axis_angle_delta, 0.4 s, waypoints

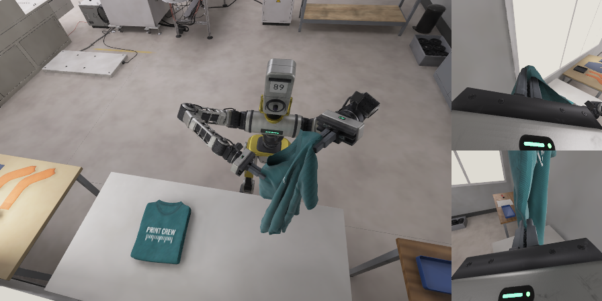R 478 -16 596, 39 90 -18, 91 -35 22, 3. L 543 107 895, 76 -64 -7, -63 -73 -26, 3. Base. Camera 940 -22 1391, -57 -17 -81, -20 98 -6

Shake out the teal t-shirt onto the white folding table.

right position: -0.2 -2.7 1.1; rotation: -0.82 -0.41 -0.41 11.2; gripper: 0.1
left position: -0.6 1.9 -1.2; rotation: 0.97 -0.14 0.21 10.5; gripper: 0.0
base: 0.0 0.0 0.0
